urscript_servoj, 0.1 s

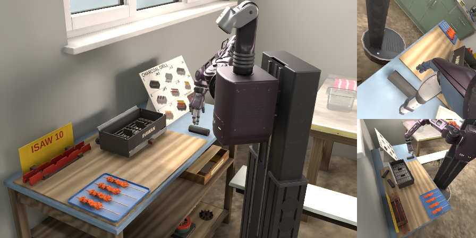R joints 69 125 -122 82 142 -58 -128, 22 -556 89, -13 -18 -98, 58 79 -22, 81, tips 13 -10 103, 20 89 104, 6 89 105, -9 33 56, -18 33 50. Torso joints 687. Base. Camera 489 1067 844, -20 -89 -41, -98 21 2
servoj([1.2121, 2.1868, -2.1208, 1.4329, 2.4731, -1.0064, -2.2282])
rq_move(0)
set_thumb([0.013, -0.010, 0.103])
set_index([0.020, 0.089, 0.104])
set_middle([0.006, 0.089, 0.105])
set_ring([-0.009, 0.033, 0.056])
set_little([-0.018, 0.033, 0.050])
set_torso([0.687])
set_base([0.000, 0.000, 0.0000])

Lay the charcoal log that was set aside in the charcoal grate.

servoj([1.2334, 2.1758, -2.1470, 1.4211, 2.4771, -0.9955, -2.2283])
rq_move(45)
set_thumb([0.013, 0.006, 0.104])
set_index([0.020, 0.074, 0.105])
set_middle([0.006, 0.077, 0.105])
set_ring([-0.009, 0.034, 0.056])
set_little([-0.017, 0.032, 0.051])
set_base([0.000, 0.000, 0.0003])
